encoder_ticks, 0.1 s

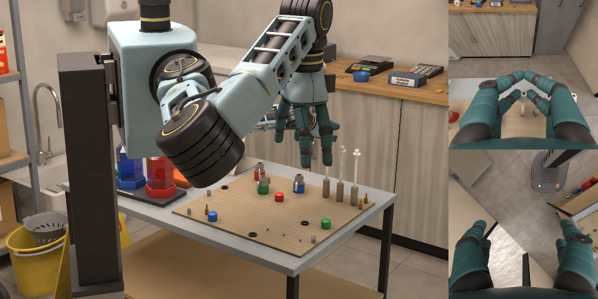R joints 108 104 -70 142 -62 115 134, 242 -340 484, 0 0 -100, 0 100 0, 112, tips 19 -66 131, 19 66 131, -19 66 131, -19 -66 131. L joints 20 24 -9 75 159 46 -35, 648 456 225, 73 50 -47, 57 -82 0, 0, tips 18 8 130, 19 -5 130, -19 -11 132, -19 13 131. Torso joints 859. Base. Camera -138 -1297 839, 23 91 -33, 97 -25 -1
3272,3233,1248,3668,1345,3357,3571,112,19,-66,131,19,66,131,-19,66,131,-19,-66,131,2272,2318,1951,2906,3858,2577,1648,0,18,8,130,19,-5,130,-19,-11,132,-19,13,131,859,0,0,2048

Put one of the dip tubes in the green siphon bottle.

3272,3233,1248,3668,1345,3357,3571,112,19,-66,131,19,66,131,-19,66,131,-19,-66,131,2278,2338,1960,2976,3907,2640,1599,0,18,7,130,19,-4,129,-19,-3,129,-19,6,129,859,0,0,2048
